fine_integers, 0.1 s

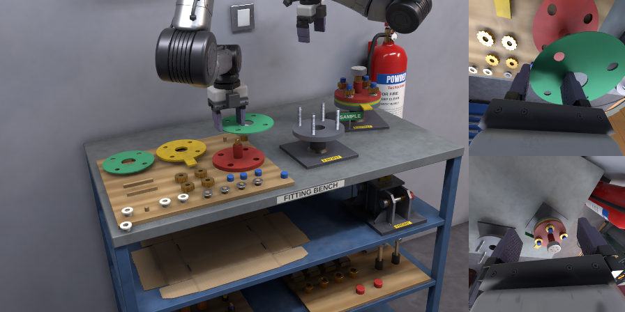R 417 -243 292, 10 -13 -99, 43 -89 16, 94. L 164 192 148, 0 0 -100, -7 -100 0, 53. Base. Camera -942 685 609, 83 -37 -42, -44 -90 -6
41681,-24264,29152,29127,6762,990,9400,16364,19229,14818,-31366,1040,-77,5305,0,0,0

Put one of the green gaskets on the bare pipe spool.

41684,-24265,29156,29131,6765,995,9400,15864,14154,16008,-31388,1041,-55,4600,0,24,-1
